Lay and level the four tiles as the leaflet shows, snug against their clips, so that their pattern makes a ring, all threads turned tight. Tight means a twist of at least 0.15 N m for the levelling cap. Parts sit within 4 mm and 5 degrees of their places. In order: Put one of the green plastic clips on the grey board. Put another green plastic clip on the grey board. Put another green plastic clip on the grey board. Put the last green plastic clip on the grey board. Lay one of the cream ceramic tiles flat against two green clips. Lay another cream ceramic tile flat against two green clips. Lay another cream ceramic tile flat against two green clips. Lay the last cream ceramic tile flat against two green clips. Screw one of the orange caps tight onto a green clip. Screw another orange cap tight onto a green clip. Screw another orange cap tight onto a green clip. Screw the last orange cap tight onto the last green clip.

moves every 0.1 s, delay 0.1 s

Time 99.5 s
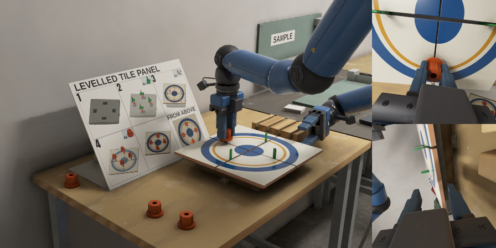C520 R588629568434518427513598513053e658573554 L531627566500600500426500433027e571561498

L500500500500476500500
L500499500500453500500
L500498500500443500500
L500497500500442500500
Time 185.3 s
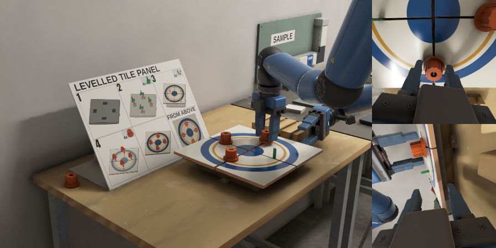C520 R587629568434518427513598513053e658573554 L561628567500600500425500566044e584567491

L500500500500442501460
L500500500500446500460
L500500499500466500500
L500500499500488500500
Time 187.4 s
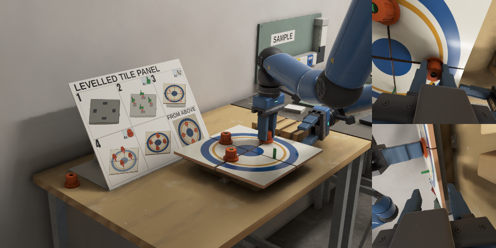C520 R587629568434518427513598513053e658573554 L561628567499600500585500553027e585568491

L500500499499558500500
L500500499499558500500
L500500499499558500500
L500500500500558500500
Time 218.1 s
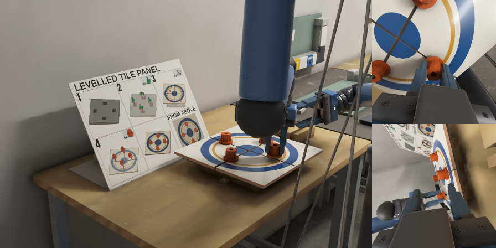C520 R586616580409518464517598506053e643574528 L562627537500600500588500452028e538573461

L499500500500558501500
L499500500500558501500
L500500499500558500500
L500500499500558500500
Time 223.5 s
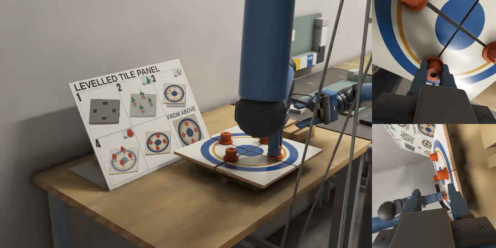C520 R586616581409518464517598506053e643574528 L562627537500600501557499582027e538573461

L500500499499558500500
L499500499499558500500
L499500499500558500500
L499500499500558501500
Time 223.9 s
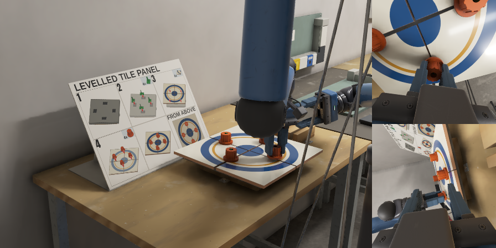C520 R586616581408518464517598506053e643574528 L562627537500600500600500506027e538573461

L499500499500558501500
L499500499499559501500
L499500499499559501500
L499500499500558501500
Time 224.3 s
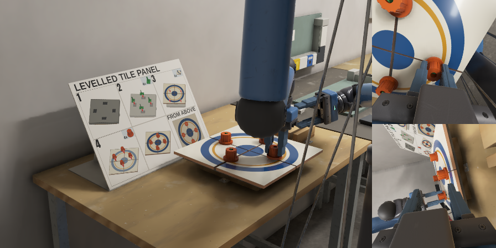C520 R586616581408518464517598506053e643574528 L562627537500600500567500426027e538573461

L499500499500558500500
L499500499500558500500
L499500500500558501500
L499500500500559501500
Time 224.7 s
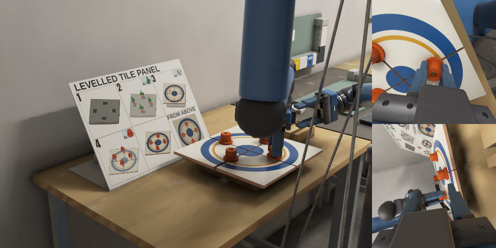C520 R586616581409518464517598506053e643574528 L562628537500600500485500401027e538573461

L499500500500559500500
L499500500500558500500
L499500499500558501500
L500500499500558501500
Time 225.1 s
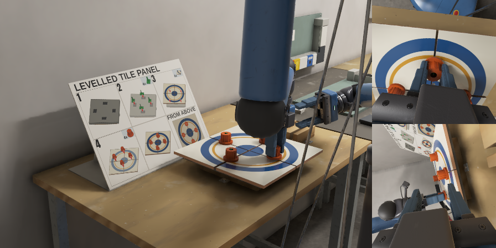C520 R586616580409518464517598506053e643574528 L562628537500600500413500450027e538573461

L500500500500554500518
L499500500500535500500
L499500500500509500500
L500500500500478500500
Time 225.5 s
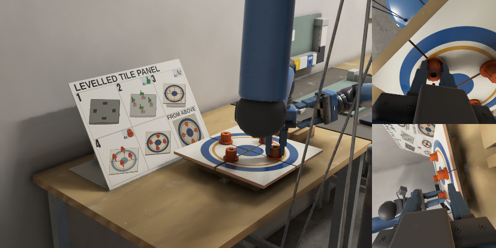C520 R586616580409518464517598506053e643574528 L562628537500600500401500511033e538573461

L500500500500454500500
L500500500500443500500
L500499500500441500500
L500499500500442500500
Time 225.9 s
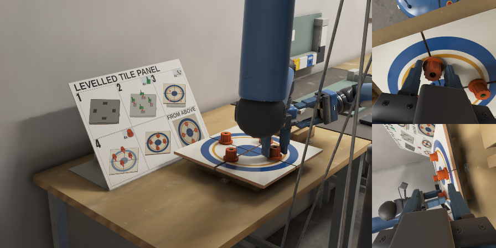C520 R586616580409518464517598506053e643574528 L561628537500600500416500445045e538573461

L500500500500442500500
L500500500500441500500
L501499500500442500500
L501499500500442500500
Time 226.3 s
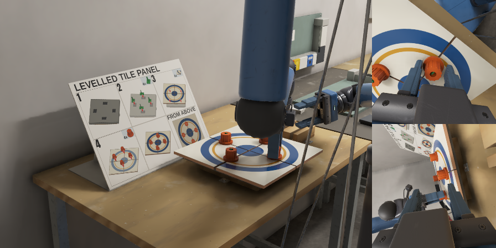C520 R586616580409518464517598506053e643574528 L561628537500600500490500400045e538573461

L500500500500441500500
L500500500500441500500
L500500500500442500500
L500500500500442500500
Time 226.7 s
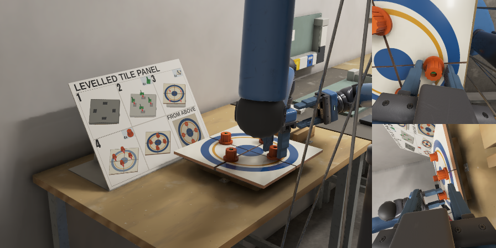C520 R586616580409518464517598506053e643574528 L562628537500600500572500430045e538573461

L500500500500441500500
L500500500500442500500
L500500500501442500500
L500499500501441500500
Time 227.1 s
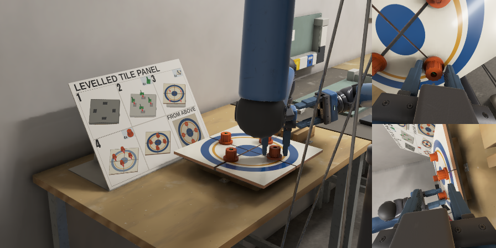C520 R586616580409518464517598506053e643574528 L562628537500600500599500512045e538573461

L500499499500442500500
L500500500500442499500
L500500500500442500500
L500500500500441500500
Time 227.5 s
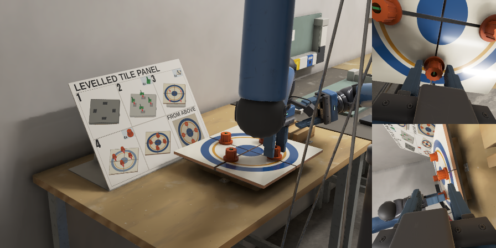C520 R586616580409518464517598506053e643574528 L562628537500600500553500585045e538573461

L500500500501441500500
L500500499500442500500
L500499500500442500460
L500500500500442500460
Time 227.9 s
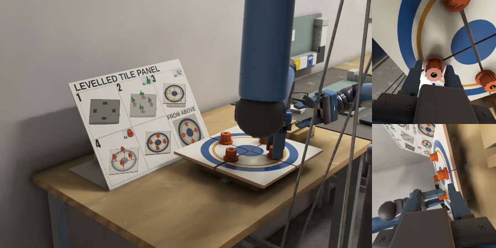C520 R586616580409518464517598506053e643574528 L562628537500600500467500594045e538573461

L500500500501445500460
L500500500501466500500
L500499500500489500471
hold
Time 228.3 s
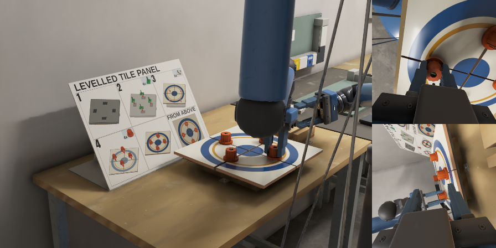C520 R586616580409518464517598506053e643574528 L562628537500600500417500556028e538573461

L500500500
hold
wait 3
L500500500500525500500
L500500500500549500500
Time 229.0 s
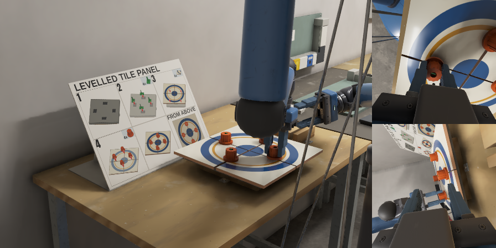C520 R586616580409518464517598506053e643574528 L562628537500600500420500560028e538573461

L500500500500557500500
L500500500500558500500
L500500500500558500500
L500500500500558500500
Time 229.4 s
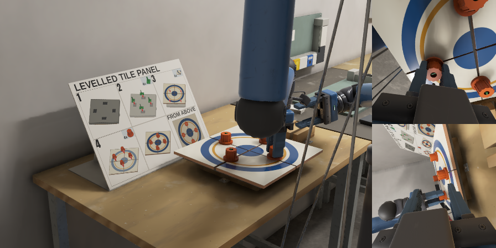C520 R586616580409518464517598506053e643574528 L562628537500600500495500600028e538573461

L500500500499559500500
L500500499499558500500
L500500499500558500500
L499500499500558500500
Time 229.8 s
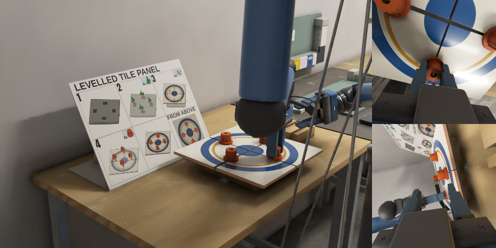C520 R586616581409518464517598506053e643574528 L562628537500600500575500567028e538573461

L499500499500558501500
L500500499500558501500
L500500499499558501500
L499500499499558500500
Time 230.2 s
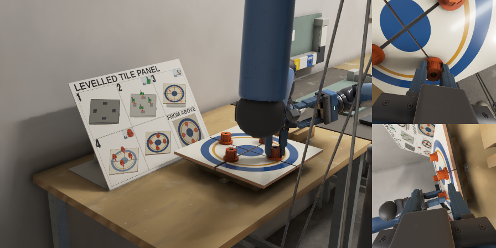C520 R586616581409518464517598506053e643574528 L562628537500600501599500484028e538573461

L499500499499559500500
L499500499500559501500
L499500499500558501500
L499500499500558501500
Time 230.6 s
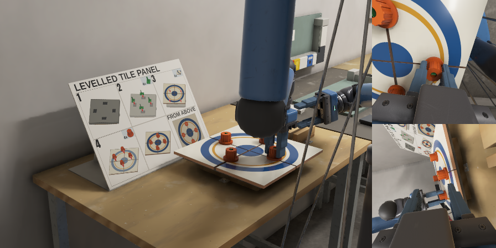C520 R586616581408518464517598506053e643574528 L562628537500600500549500413028e538573461

L499500500500558501500
L499500500500558500500
L499500500500558500500
L499500500500558501500
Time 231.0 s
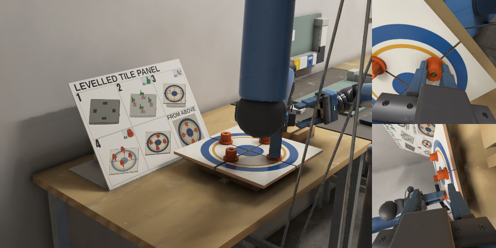C520 R586616580409518464517598506053e643574528 L562629537500600500463500407028e538573461

L499500500500558501500
L499500500500558500500
L500500500500559500500
L500500500500555500516
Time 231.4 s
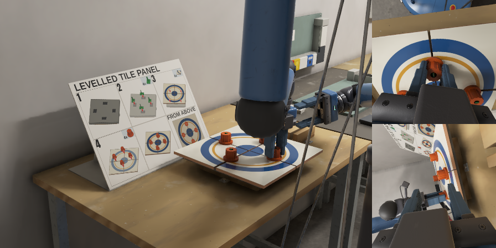C520 R586616580409518464517598506053e643574528 L562629537500600500404500470028e538573461

L500500500500534500500
L500500500500509500500
L500500500500480500500
L500500500500458500500
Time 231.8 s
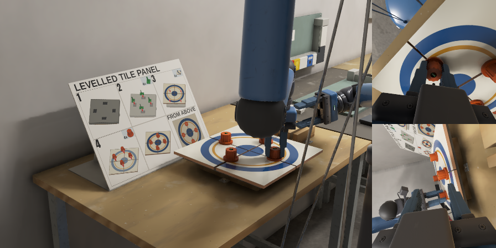C520 R586616580409518464517598506053e643574528 L562629537500600500400500506036e538573461

L500499500500449500500
L500499500500446500500
L500500500500446501500
L500500500500447501500
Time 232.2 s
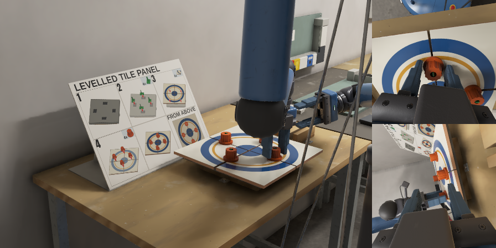C520 R586616580409518464517598506053e643574528 L562629537500600500425500434044e538573461

L500500500500447500500
L500500500501447500500
L500500500501446500500
L500499500500446500500
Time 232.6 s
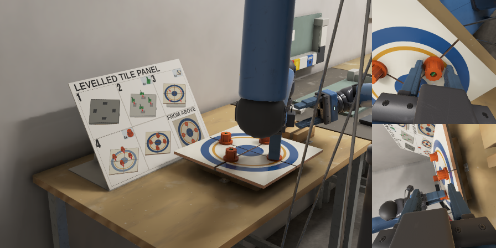C520 R586616580409518464517598506053e643574528 L562629537500600500497500400044e538573461

L500499500500447500500
L500500500500447500500
L500500500500447500500
L500500500500447500500
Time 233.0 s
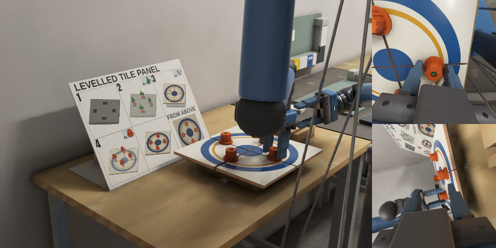C520 R586616580409518464517598506053e643574528 L562629537499600500571500430044e538573461

L500500500500447500500
L500500500500446500500
L500499500501446500500
L500499500501447500500
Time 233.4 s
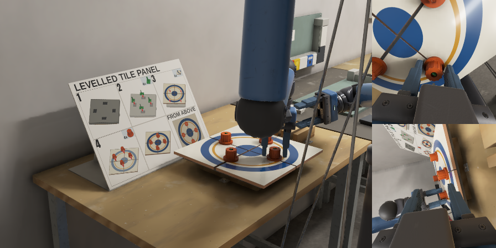C520 R586616580409518464517598506053e643574528 L562629537499600500600501504044e538573461

L500500500500447499500
L500500500500447499491
L500500500500447500500
L500500499500450500500
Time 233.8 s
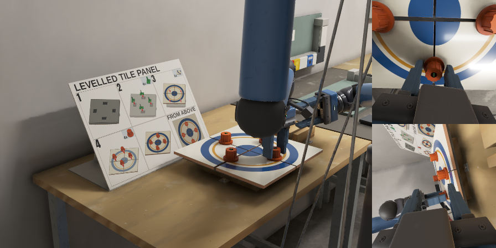C520 R586616580409518464517598506053e643574528 L562629537500600500565500576044e538573461

L500500500500469500500
L500500500500490500500
L500499500500499500491
hold
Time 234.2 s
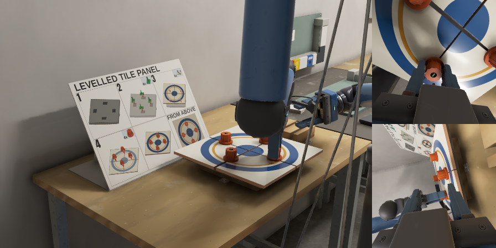C520 R586616580409518464517598506053e643574528 L562629537500600500533500595029e538573461

L500500500500500500491
hold
hold
L500500500500524500500
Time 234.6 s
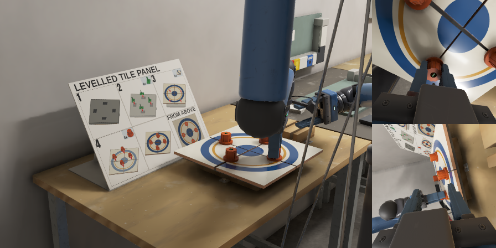C520 R586616580409518464517598506053e643574528 L562629537500600500533500595027e538573461

L500500500500548500500
L500500499500555500500
L500500499500555500500
L500500499500556500500
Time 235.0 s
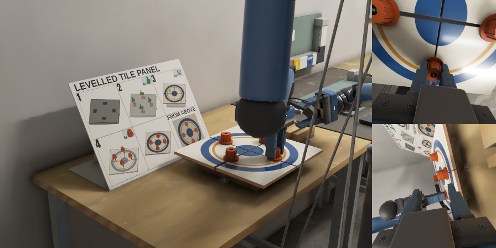C520 R586616581409518464517598506053e643574528 L562629537500600500585500553027e538573461

L499500499500556501500
L499499499500555501500
L500499499499555501500
L499499499499555501500
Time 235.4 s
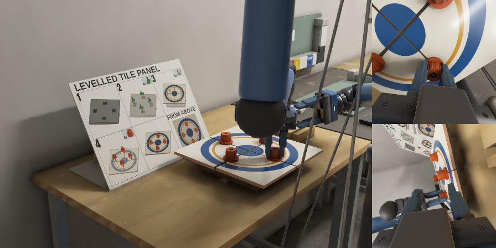C520 R586616581408518464517598506053e643574528 L562629537500600501596500472027e538573461

L499499499499556500500
L499499499500556500500
L499499499500556501500
L499499500500556501500
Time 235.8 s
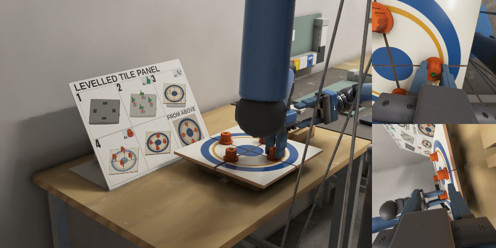C520 R586616581408518464517598506053e643574528 L562629537500600500542500409027e538573461

L500499500500556500500
L500499500500557500491
L500499500500557500500
L500500500500557500500
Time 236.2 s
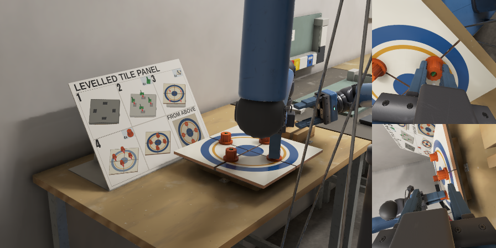C520 R585616581409518464517598506053e643574528 L561629537500600500460500409027e538573461

L500500499500557500500
L500500499500556500500
L500500500500552500500
L500500499500533500500
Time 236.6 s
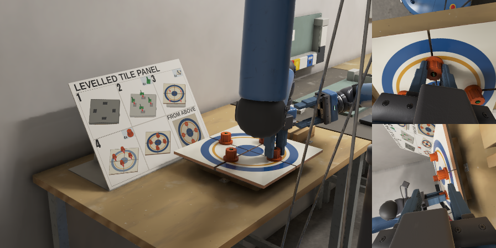C520 R586616581409518464517598506053e643574528 L562629537500600500405500469028e538573461

L500500499500512500500
hold
hold
R500488500 L500500500500501500524
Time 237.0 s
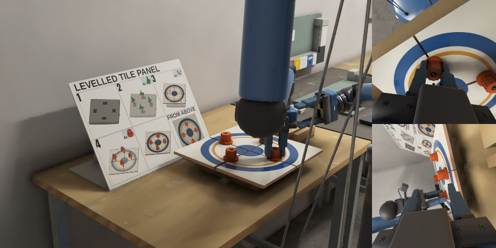C520 R586616580409518464517598506053e643574528 L562629537500600500401500488028e538573461

R500475500 L500499500
R500471499 L500494499
R500474499 L499488500500500500500
R500484499 L499478503501499500500
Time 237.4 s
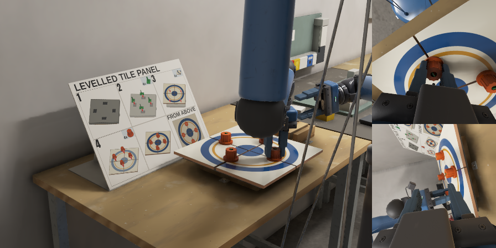C520 R586606581409519464518598506053e643574524 L562628537500600500401500489028e538573461

R500494499 L498470509502497500500
L493470523505491499500
L489470538508485498500
L486469547509483497500
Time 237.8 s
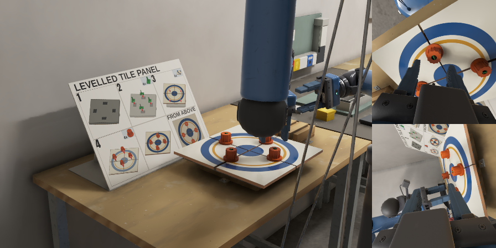C520 R586604580409518464517598506053e643574524 L559616545501600506402503478052e540574467

L485469550510482497500
L485469551511481497500
L485470548511481497500
L488476537508486497500
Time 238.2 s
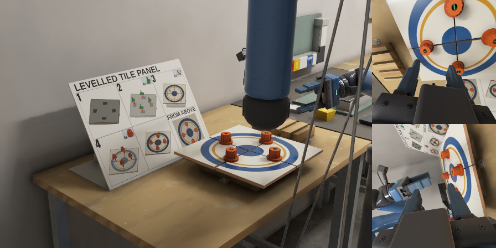C520 R585604581409518464517598506053e643574524 L553602567503597522413513453052e543575482

L492483524506491498500
L496492512503495499500
hold
hold
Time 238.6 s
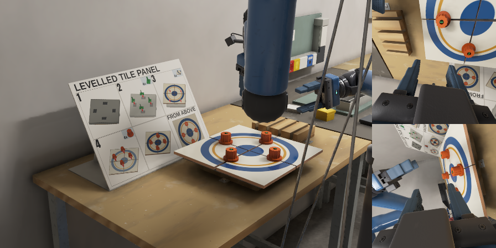C520 R586604580409518464517598506053e643574524 L550596576502596529420519444052e544574487

L500500499
hold
hold
hold
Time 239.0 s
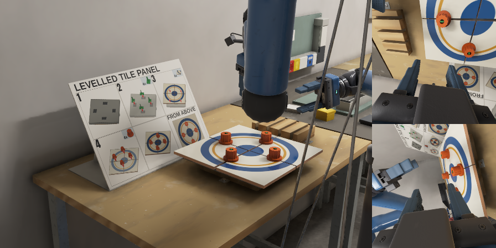C520 R586604580409518464517598506053e643574524 L550596576502596529419519444052e544574487

hold
hold
hold
hold
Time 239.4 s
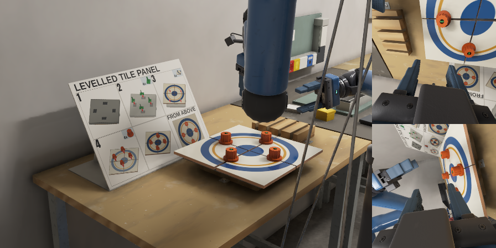C520 R586604580409518464517598506053e643574524 L550596576502596529419519444052e544574487

done
